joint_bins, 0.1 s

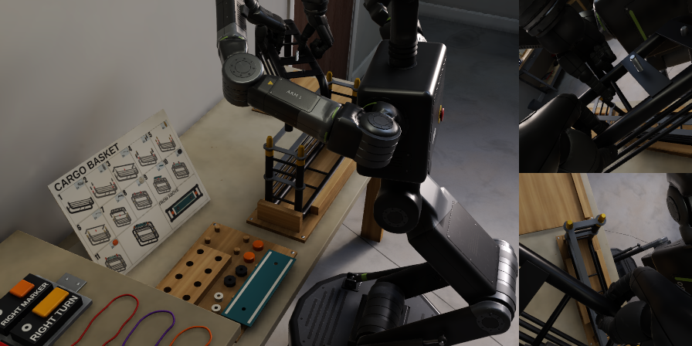R joints 150 37 -104 122 -41 90 49, 303 -121 401, 49 24 -84, -72 -42 -55, 0, tips 15 44 123, 22 55 125, 6 48 122, -10 43 56, -22 42 51. L joints 106 -4 -69 61 129 -104 -72, 386 -110 399, -1 -3 -100, 88 48 -3, 0, tips 16 -38 123, 17 -53 125, 6 -45 63, -10 -43 56, -22 -42 51. Torso joints 240. Base. Camera -117 1383 1180, 27 -75 -60, -94 -34 0

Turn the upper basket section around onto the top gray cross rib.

131 123 126 131 132 121 144 1 128 128 128 128 128 128 128 128 128 128 128 128 128 128 128 130 126 121 129 135 127 119 1 128 128 128 128 128 128 128 128 128 128 128 128 128 128 128 130 128 128 128
